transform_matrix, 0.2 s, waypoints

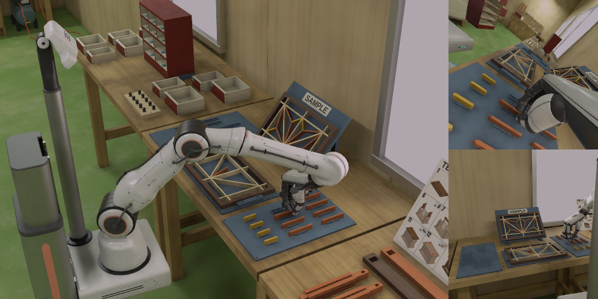R 619 -93 26, -1 11 -99, -10 99 11, 0, tips 21 55 176, 34 76 177, 8 76 178, -14 57 83, -30 57 75. Base. Camera -160 -1535 1233, 30 80 -51, 93 -36 -2
matrix: -0.995 -0.098 -0.010 0.619 -0.098 0.990 0.106 -0.093 -0.001 0.106 -0.994 0.026; gripper: 0.000; thumb: 0.021 0.055 0.176; index: 0.034 0.076 0.177; middle: 0.008 0.076 0.178; ring: -0.014 0.057 0.083; little: -0.030 0.057 0.075
base: 0.000 0.000 0.000

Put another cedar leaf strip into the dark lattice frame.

matrix: -0.997 -0.080 -0.008 0.618 -0.081 0.991 0.106 -0.090 0.000 0.106 -0.994 0.043; thumb: 0.024 0.084 0.164; index: 0.031 0.063 0.172; middle: 0.008 0.060 0.170; ring: -0.015 0.058 0.082; little: -0.030 0.058 0.073
